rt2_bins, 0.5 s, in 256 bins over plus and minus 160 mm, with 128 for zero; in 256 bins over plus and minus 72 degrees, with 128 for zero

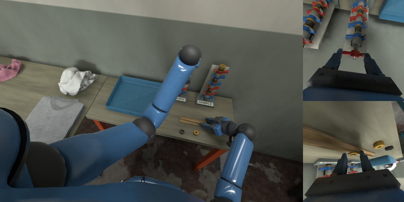R 520 -191 29, 43 56 -71, -79 61 0, 39. L 690 -25 282, 71 -4 -71, 6 100 0, 67. Base. Camera 100 16 757, 56 13 -82, 23 -97 0

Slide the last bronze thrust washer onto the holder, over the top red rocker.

0 128 128 126 128 128 128 204 128 128 114 128 128 128 35 128 128 128
